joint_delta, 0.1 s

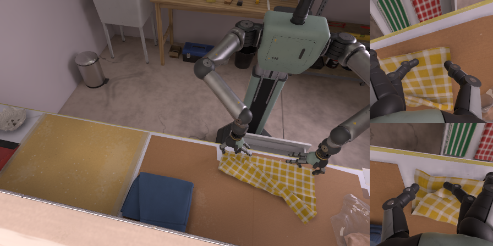R joints 89 31 -109 91 -72 -2 47, 544 -186 880, 0 -3 -100, -22 98 -3, 51, tips 0 -35 145, 23 102 129, 0 33 147, -23 103 129. L joints 91 35 -112 89 -68 2 35, 556 216 882, -1 -2 -100, 33 94 -2, 54, tips 0 37 145, 23 -103 129, 0 -35 147, -23 -103 129. Torso joints 788. Base. Camera 1230 -285 1979, -59 -14 -79, -23 97 1

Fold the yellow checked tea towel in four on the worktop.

R494499498495505496496499t500500500i500500500m500500500r500500500 L495497499496504497499499t500500500i500500500m500500499r500500500 B500500500
